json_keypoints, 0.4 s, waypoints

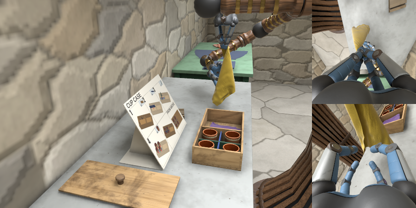R 469 -238 144, -56 80 -23, 32 -4 -95, 58, tips 0 -39 178, 39 0 179, 0 39 178, -38 0 179. L 491 -149 373, 0 0 -100, 74 68 0, 0, tips 0 7 180, 11 2 184, 2 -11 184, -10 -5 183. Base. Camera 394 1338 624, 30 -88 -38, -95 -31 -3
{"right": {"points": [536.7, -333.3, 171.1, 456.8, -236.2, 180.5, 482.0, -239.5, 106.9], "thumb": [0.0, -38.8, 178.3], "index": [39.0, 0.2, 178.9], "middle": [-0.2, 38.7, 178.5], "ring": [-38.4, 0.0, 178.5]}, "left": {"points": [491.7, -148.9, 493.4, 498.6, -142.5, 373.4, 483.9, -156.0, 373.5], "thumb": [0.0, 7.0, 180.1], "index": [10.7, 1.8, 183.9], "middle": [2.4, -10.8, 184.0], "ring": [-9.9, -5.2, 183.2]}, "base": [0.0, 0.0, 0.000]}

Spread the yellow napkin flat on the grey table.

{"right": {"points": [508.3, -292.9, 167.5, 429.5, -195.8, 173.9, 452.7, -198.8, 106.4], "thumb": [0.0, -34.8, 178.3], "index": [34.0, 0.2, 178.9], "middle": [-0.2, 34.7, 178.5], "ring": [-34.4, 0.0, 178.5]}, "left": {"points": [491.9, -149.0, 493.4, 498.8, -142.6, 373.3, 484.1, -156.1, 373.4], "thumb": [0.0, -21.1, 160.4], "index": [-38.6, -0.3, 149.9], "middle": [0.3, 37.9, 150.0], "ring": [35.2, 0.4, 149.7]}, "base": [0.1, -0.1, 0.000]}
